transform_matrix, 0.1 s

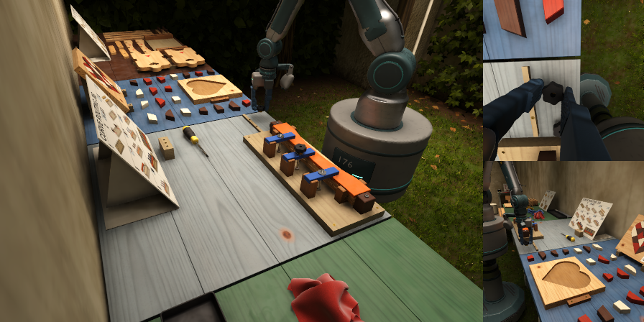R 97 -437 49, -1 -1 -100, -75 66 0, 35. Base. Camera 1054 260 597, -62 -53 -58, -66 75 3
matrix: -0.661 -0.751 -0.005 0.097 -0.750 0.661 -0.010 -0.437 0.011 -0.003 -1.000 0.049; gripper: 0.035
base: 0.000 0.000 0.000

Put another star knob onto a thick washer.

matrix: -0.484 -0.875 -0.001 0.128 -0.875 0.484 -0.007 -0.400 0.006 -0.003 -1.000 0.083; gripper: 0.000
